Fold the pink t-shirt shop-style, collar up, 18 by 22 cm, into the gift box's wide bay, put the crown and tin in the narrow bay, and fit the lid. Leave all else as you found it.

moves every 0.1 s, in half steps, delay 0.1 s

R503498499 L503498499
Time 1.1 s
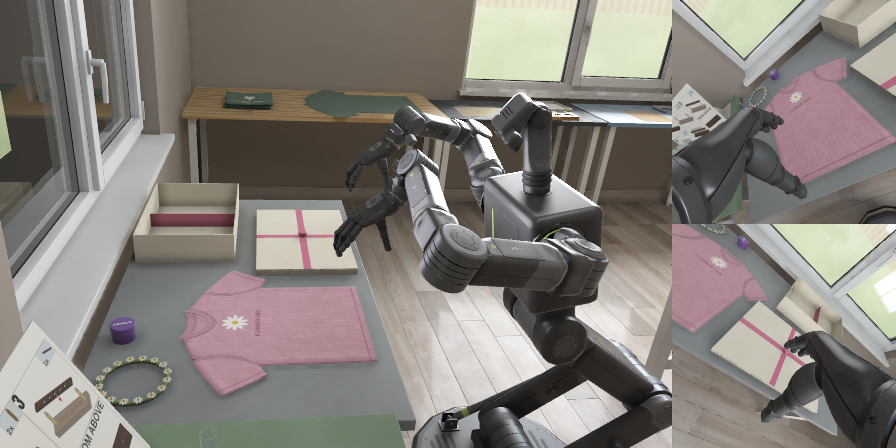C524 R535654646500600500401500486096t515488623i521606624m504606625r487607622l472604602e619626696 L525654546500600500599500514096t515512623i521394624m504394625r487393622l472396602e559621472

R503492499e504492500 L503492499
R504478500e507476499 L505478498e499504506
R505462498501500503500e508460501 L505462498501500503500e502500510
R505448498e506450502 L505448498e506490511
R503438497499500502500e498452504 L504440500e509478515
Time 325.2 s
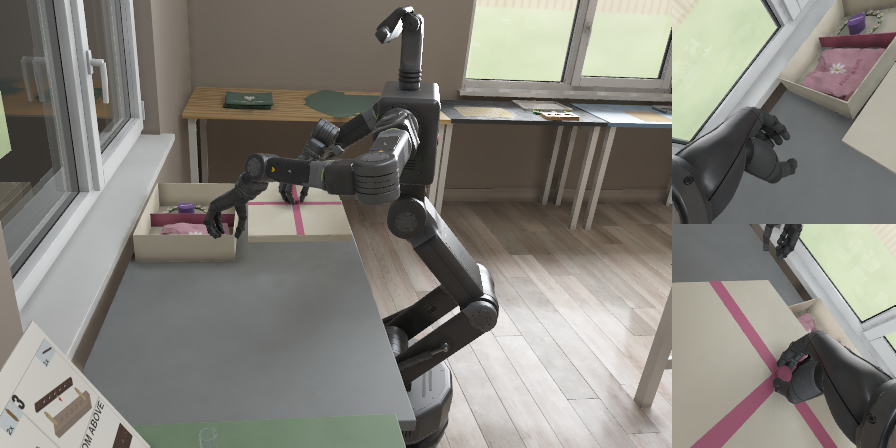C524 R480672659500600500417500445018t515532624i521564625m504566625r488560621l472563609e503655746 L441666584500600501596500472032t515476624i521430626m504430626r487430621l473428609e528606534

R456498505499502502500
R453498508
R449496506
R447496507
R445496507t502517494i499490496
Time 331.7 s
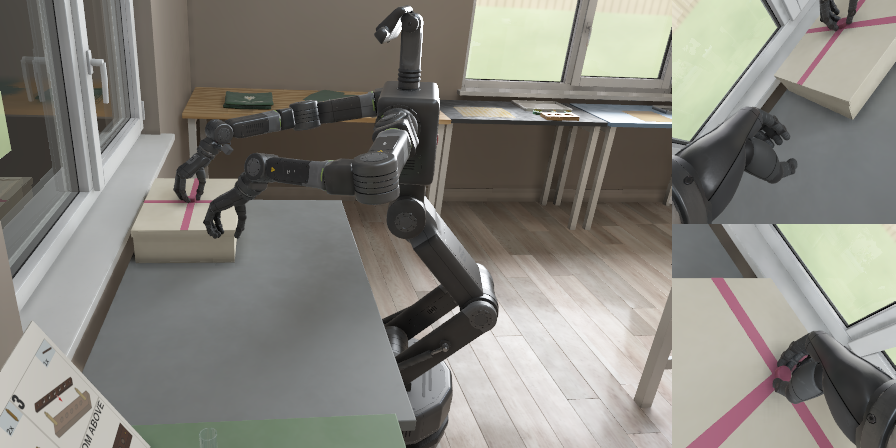C524 R399678668501600500417501444018t515531624i521563625m504566625r488560621l472562609e483622724 L441667584500600501596500472032t515476624i521430626m504430626r487430621l473428609e528606534

R502502501
R504504502
R504504502
R504504502
R502502501
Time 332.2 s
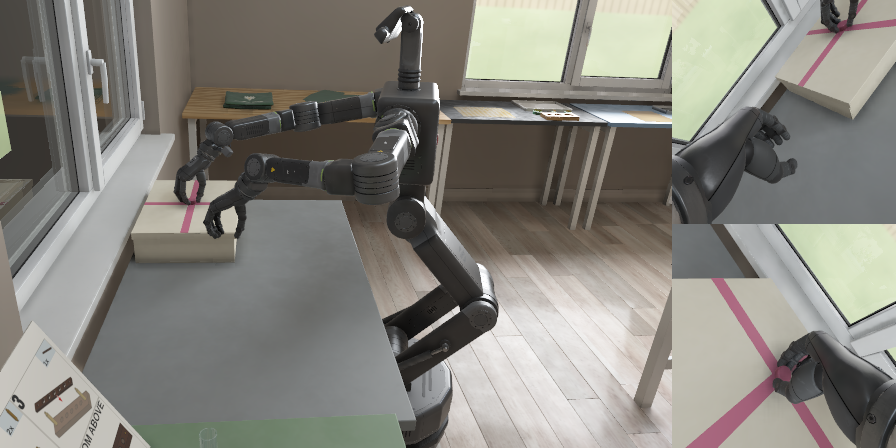C524 R399680668501600500417501444018t515531624i521563625m504566625r488560621l472562609e483623724 L441667584500600501596500472032t515476624i521430626m504430626r487430621l473428609e528606534

R502502501
R502502501
hold
R504498502
hold
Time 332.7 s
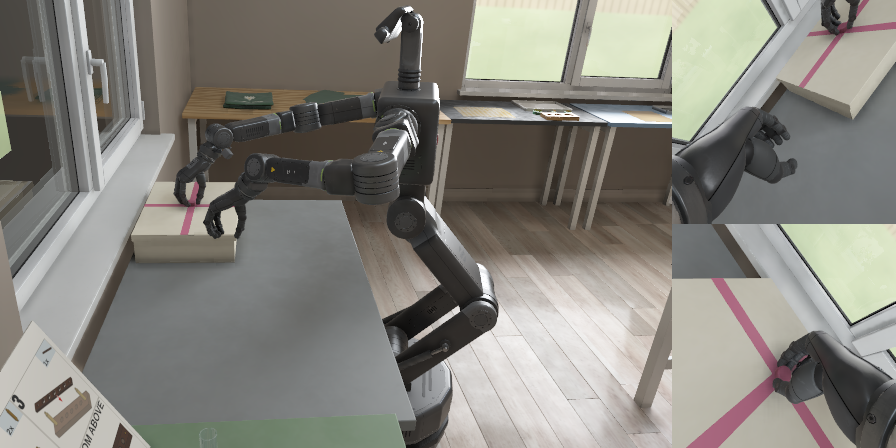C524 R399681668501600500417501444018t515531624i521563625m504566625r488560621l472562609e484623723 L441667584500600501596500472032t515476624i521430626m504430626r487430621l473428609e528606534

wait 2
R501500503
R501502503
R503504503
R504506502
R504508502
R504510502
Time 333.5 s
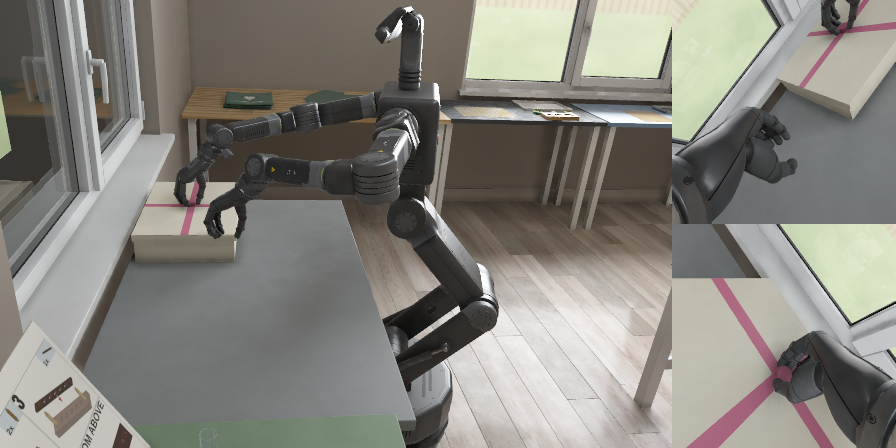C524 R399681668501600500417501444018t515531624i521563625m504566625r488560621l472562609e484623723 L441667584500600501596500472032t515476624i521430626m504430626r487430621l473428609e528606534

hold
R503512503t501520493
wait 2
R503514503i500489497
R504516502
R504518502
R503520503
R503522503
R503524503
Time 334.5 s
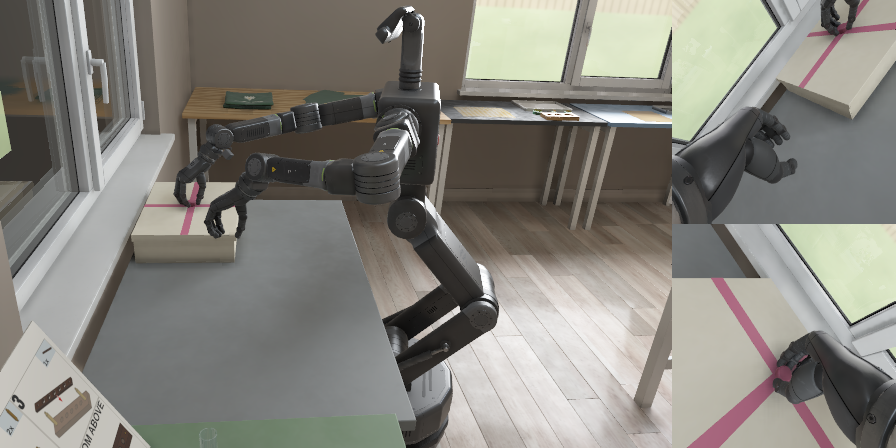C524 R399682668500600500417500444018t515531624i521563625m504566625r488560621l472562609e484624722 L441666584500600501596500472032t515476624i521430626m504430626r487430621l473428609e528606534

Rt503522492i499490497m500493498
hold
hold
R503520503
R503516503
R503512503
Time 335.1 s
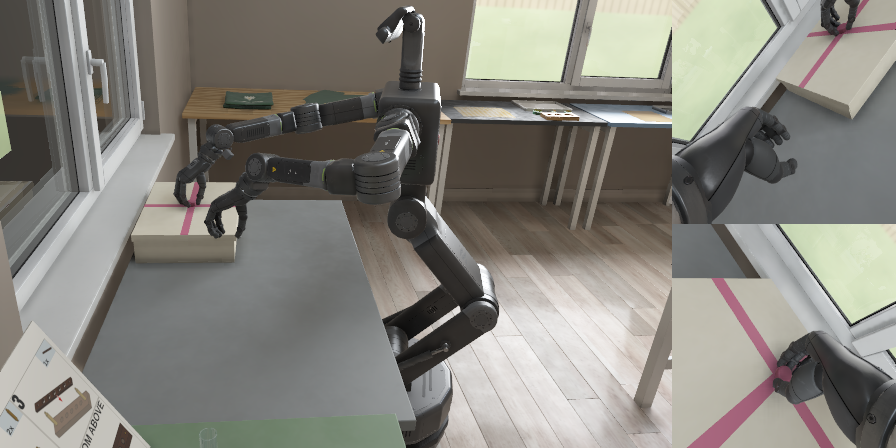C524 R399682668500600500417500444018t515531624i521563625m503566625r488560621l472562609e484624722 L441666584500600501596500472032t515476624i521430626m504430626r487430621l473428609e528606534

R503508503
R503504503
R503500503
R503498503
R503496503500502500500
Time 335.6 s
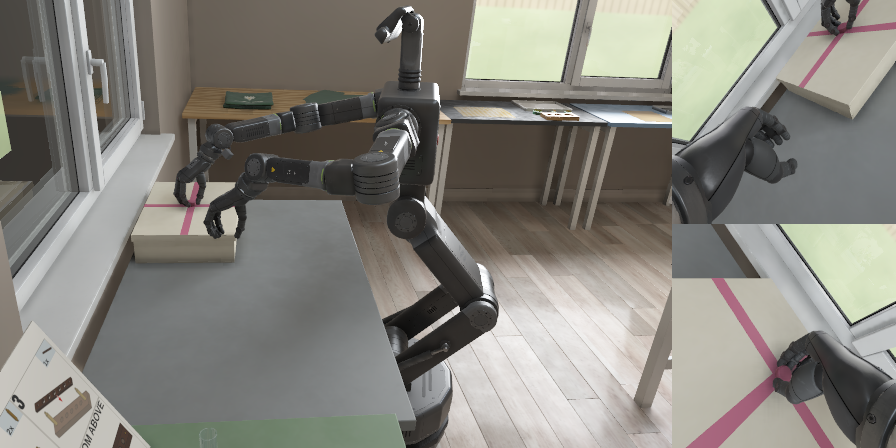C524 R399681668501600500417501444018t515532624i521563625m503566625r488560621l472562609e484624723 L441667584500600501596500472032t515476624i521430626m504430626r487430621l473428609e528606534

R503494503
R504494502t502520493
hold
hold
hold
hold
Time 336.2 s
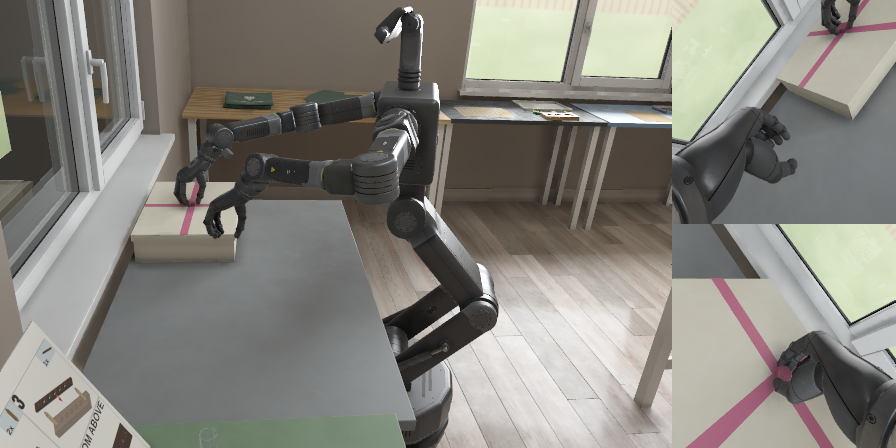C524 R399681668501600500417501445018t515532624i521563625m503566625r488560621l472562609e484623724 L441667584500600501596500472032t515476624i521430626m504430626r487430621l473428609e528606534

R501500503
R501502503
R504504502
R504506502
R504508502
R504510502
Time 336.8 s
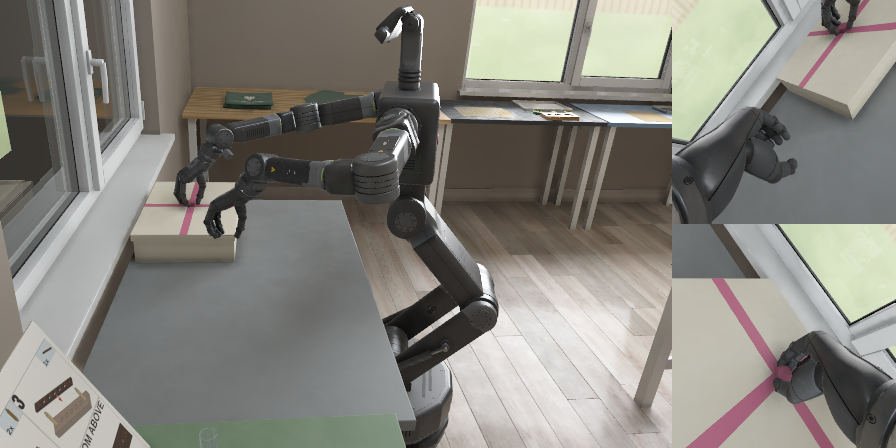C524 R399681668500600500417500445018t515532624i521563625m503566625r488560621l472562609e484624723 L441666584500600501596500472032t515476624i521430626m504430626r487430621l473428609e528606534

R504512502
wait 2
R504508502
R504504502
R504500502
R504498502t501515495i500492497m501494498
Rt500505499i500497500m500498500
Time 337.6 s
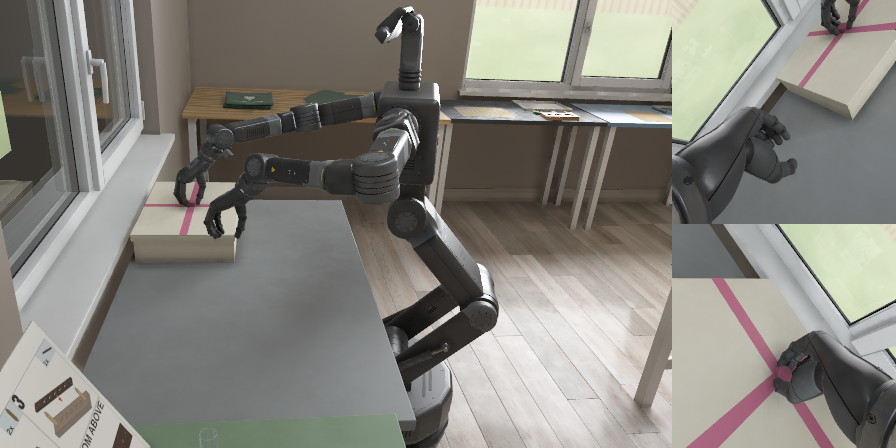C524 R399681668501600500417500445018t515532624i521563625m503566625r488560621l472562609e484624723 L441667584500600501596500472032t515476624i521430626m504430626r487430621l473428609e528606534

Rt500499500i500501500m500501500r500501500l500501500
Rt500499500m500501500r500502500l500502500
Rt500499500i500502500m500502500r500503500l500503500
Rt500498500i500502500m500502500r500503500l500503500
Rt500493500i500506500m500506500r500507500l500507500
Rt500488500i500512500m500510500r500513500l500512500
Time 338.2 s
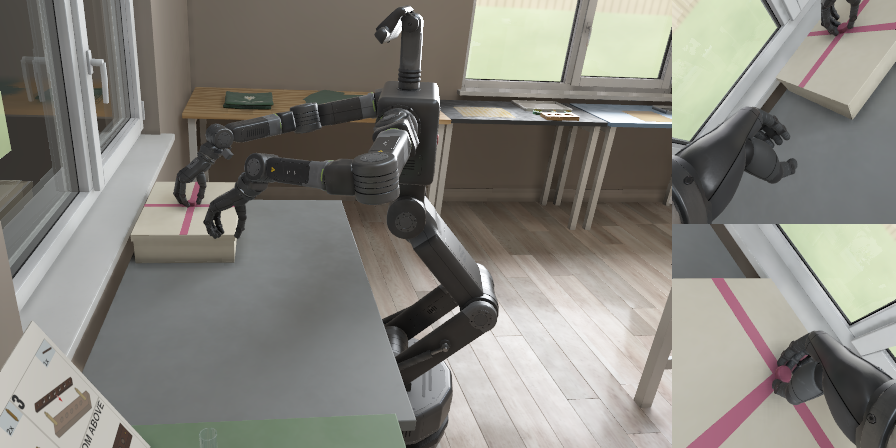C524 R399681668501600500417501445023t515529624i521566625m503568625r488563621l472565609e484624723 L441667584500600501596500472032t515476624i521430626m504430626r487430621l473428609e528606534

Rt500490500i499514500m501513500r500510500l500512500
Ri499512500m501511500r500508500
hold
Rm501504500
Rm501502500
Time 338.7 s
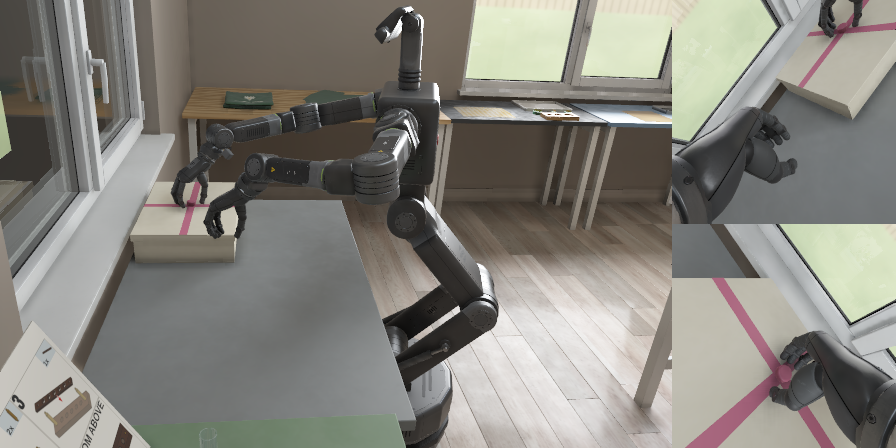C524 R399681668501600500417501445048t515518624i520581625m504582625r488576621l472578609e484624723 L441667584500600501596500472032t515476624i521430626m504430626r487430621l473428609e528606534

Ri501500500m500501500
Ri501499500m500499500
Ri501498500m500498500
Ri500497500m500497500
Ri500496500m499496500
R503494503t500497500i500499500m499500500r500503500l500504500 L504496502t500503500i500497500m500497500r501497500l500497500
R503484503 L509494500499500502500
R503470503t500494500i500504500m500505500r500506500l500506500 L515494496t500504500i500497500m500497500r500496500l500496500
R502460501m500502500r500504500 L518492493499498502500t500504500i500497500m500497500r500496500l500496500
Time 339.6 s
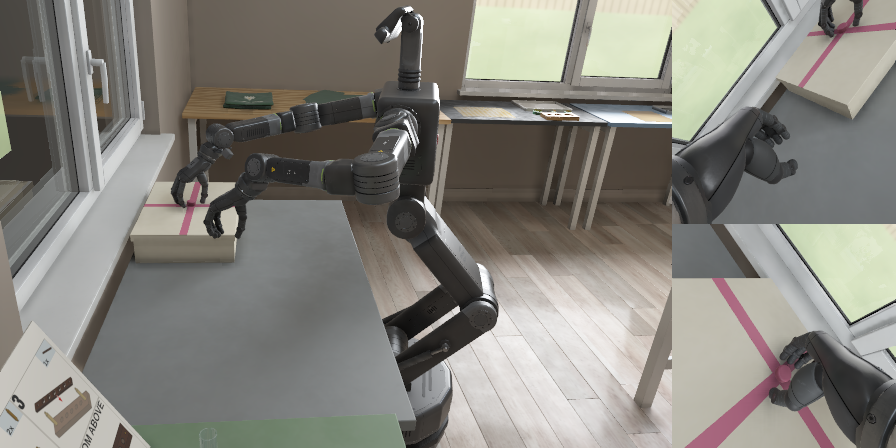C524 R399681668501600500417501445049t515515624i521579625m504581625r488579621l472581609e484623724 L441666584500600501596500472036t515478624i521428626m504428626r488427621l473426610e529606534

R502458501t500496500i500504500m500502500r500504500l501503500 L520492494i500497500m500497500
R502462501t500496500i500504500m500502500r500504500 L523490493501498503500t500505500i500495500m500495500r500496500l500496500
R506466502t500496500m500503500r500504500l500504500e496478509 L524492491501498503500t500503500i500497500m500497500
R509470504499502502500t500496500i500504500m500504500r500504500l500504500 L526490491t500505500i499495500m500495500r500495500l500495500
R518474510499506502500l500504500 L526490491499498502500t500503500i499497500m500498500r500497500l500497500
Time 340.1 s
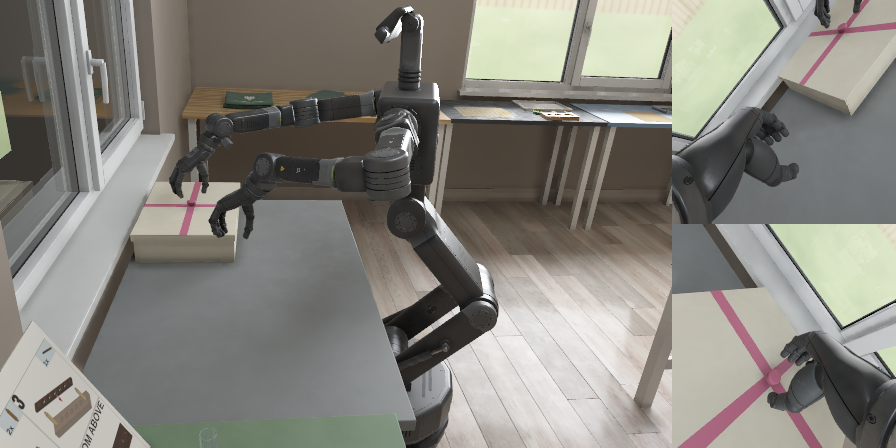C524 R399672668501600500417501445061t514509624i521585625m504585625r488586622l473586609e483619726 L446665582498600501596502473047t515484624i522422626m504422626r488422621l473420610e535603533

R529476515499508502500t501496500i500504500m500504500r500504500l500503499 L528490490501498503500t500506500i500495499m500495499r500495500l500495500
R540478519499508502500 L529490489501498503500t500503500i500498499m500497499r500497500l500498500
R551480522497508503500t500496500i500504500m500504500r500504500l500504498 L529488489t500506500i500494500m500494500r500494500l501497500
R559480526497508503500t500497500 L529488489499498502500t500503500i500497500m500497500r500497500l500498500e532492501
R565480531499508502500t500496500i500504500m500504500r500504500l500506498 L529490489t500506500i500494500m500494500r500494500l500497500
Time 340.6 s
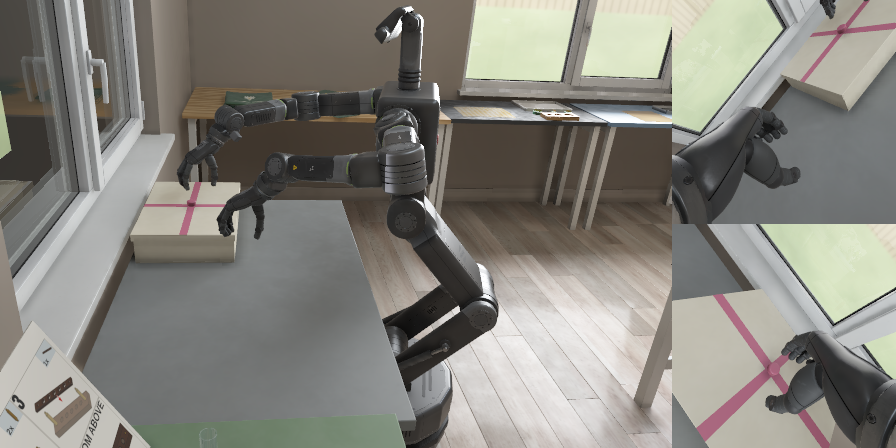C524 R406667671499600499413498450071t515504624i521590625m504590625r488591622l473590609e484617739 L452663579496600501597504475058t515490624i521417625m504416625r488416622l473414610e542599532

R571482533499508502500 L529490489501498503500t500503500i500497500m500497500r500497500l500497499
R577482534499508502500t500496500i500504500m500504500r500504500l499506498e522486569 L529488489t500506500i500494500m500494500r500494500l500494498
R581484535499506502500t500497500 L529488489502498501500t500503500i500497500m500497500r500498500l500496499
R582482538499506502500t500496500i500504500m500504500r500504500l499504498 L529488489499496502500t500507500i500494500m500494500r500494500l499493497
R582486538499508502500t500497500 L527492488t500503500i500497500m500497500r500497500
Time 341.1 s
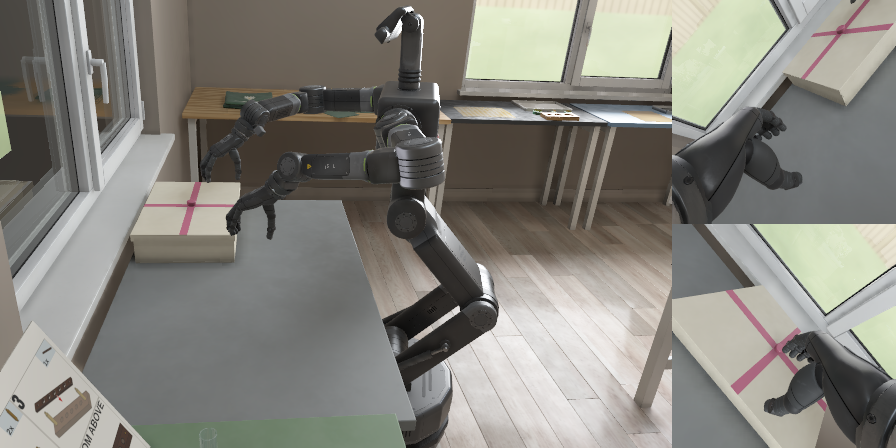C524 R423663678496600498410496456082t515499624i521595625m504595625r488596622l472596607e489614757 L458661576495600502597505476073t515497624i521409625m504409625r487409622l473408608e551596532

R580486537499508502500t500496500i500504500m500504500r500504500l500503498 L526492490499498502500t501506500i500494500m500494500r500493500l500494498e535492504
R577488534500508500500l500502499 L524490491i500497500m500497500r500497500l500499500
R573488534500506500500t500496500i500502500m500504500r500504500 L521490492501498503500t500506500i500494500m500494500r500494500l500497499
R569490532500506500500i500502500 L521492492t500503500i500497500m501497500r500497500l500498499
R563490530499508502500t500497500i500503500m500504501r500504500l500502499 L518494493502498501500t500505500i500498501m501494500r500494500l500494497
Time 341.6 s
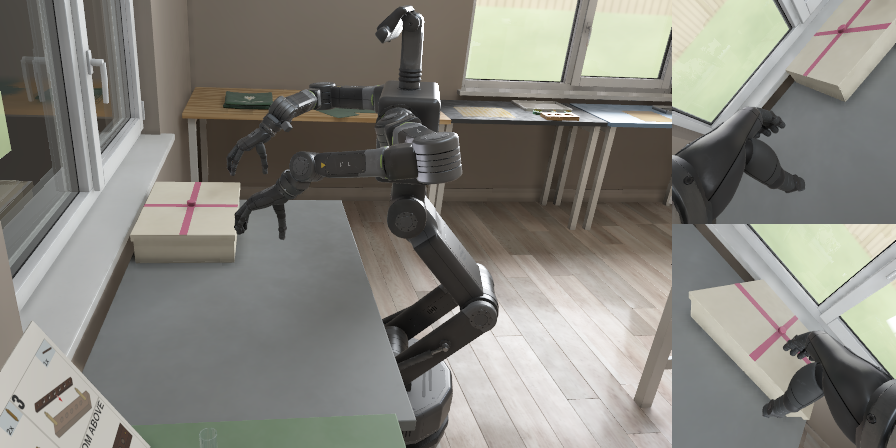C524 R442660687494600498408493462092t515493624i521600625m504600625r487601622l472600604e497614771 L464659573493600501597507478087t515505624i521402625m503403625r487402622l472403606e560593533

R554490526497508501500t500498499i500503499m500503500l500503498e522494529 L516492494501498503500i500497500l500496498
R545492522497508501500t500497499i500503499m500504500r500504500l500504498 L513494495t500505499i500495499m500494500r500494500l500494497
R532494516499506502500 L510496498499498502500
R518496510l500501500 L506496501i500497499
Rl501500500 L502498501
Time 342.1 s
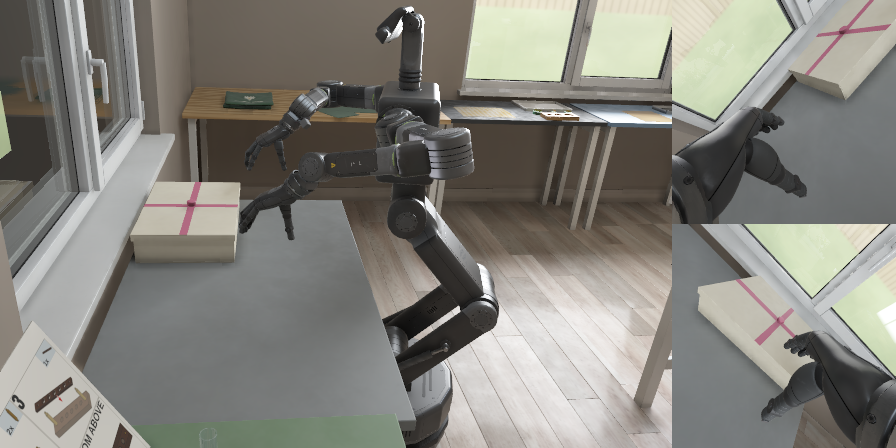C524 R455658692491600497406491468096t515489623i522605624m503606625r487607622l472604602e503614779 L468658571491600502597509480096t515511623i521396625m504395625r487393622l472397603e565591535

Rl500501500
hold
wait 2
R499500502
R497502501l500501499 L497498503
hold
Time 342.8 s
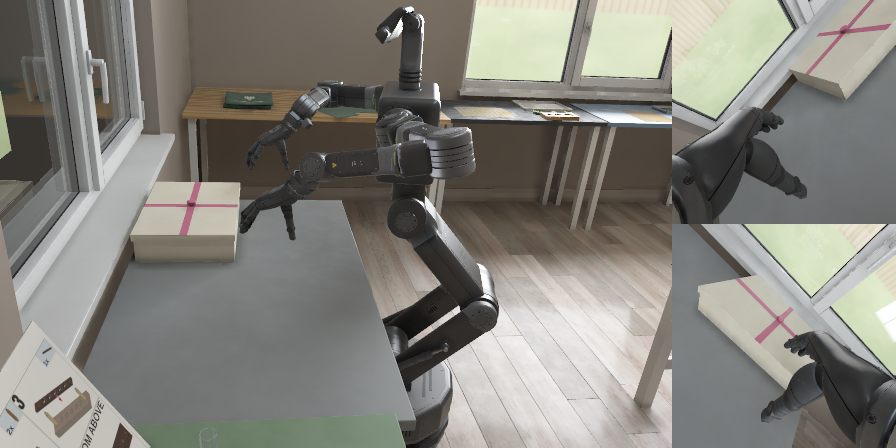C524 R456657693491600497406491468096t515488623i522606624m503606625r487607622l472603603e503614779 L468658571491600502598509480096t515512623i521394624m504394625r487393622l472396603e565591535

hold
hold
hold
hold
hold
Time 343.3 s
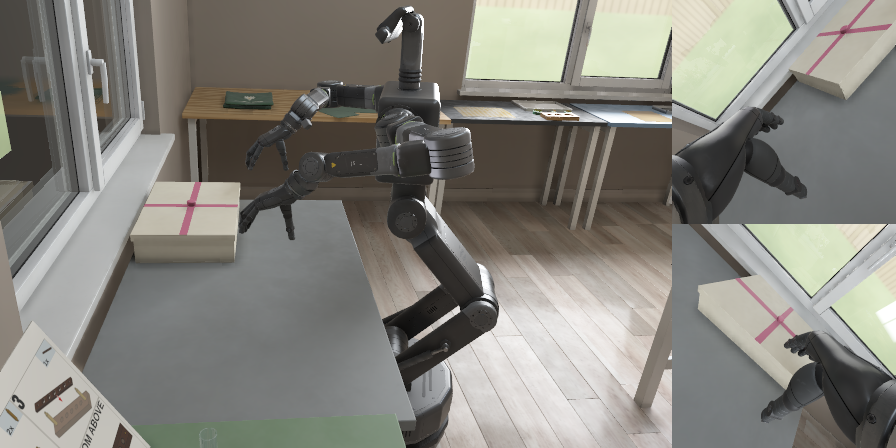C524 R455658692491600497406491468096t515488623i522606624m503606625r487607622l473601604e503614779 L468658571491600502598509480096t515512623i521394624m504394625r487393622l472396603e565591535

hold
hold
hold
hold
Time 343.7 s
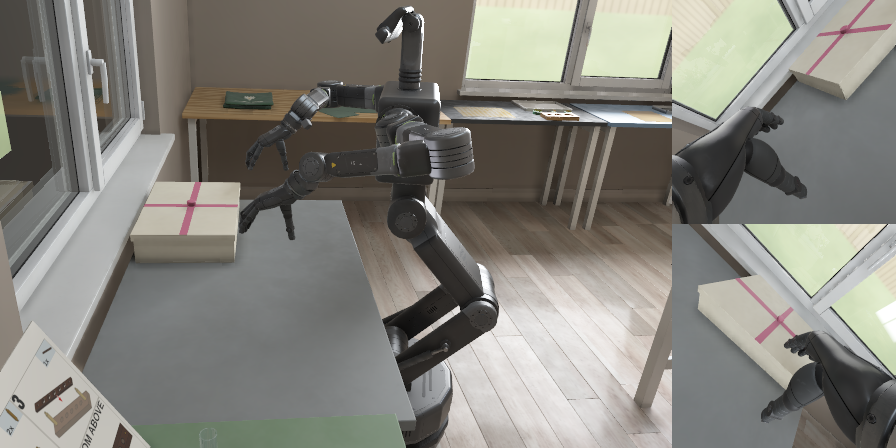C524 R455658692491600497406491468096t515488623i522606624m503606625r487607622l473601604e503614779 L468658571491600502598509480096t515512623i521394624m504394625r487393622l472396603e565591535

hold
hold
hold
hold
hold
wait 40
done
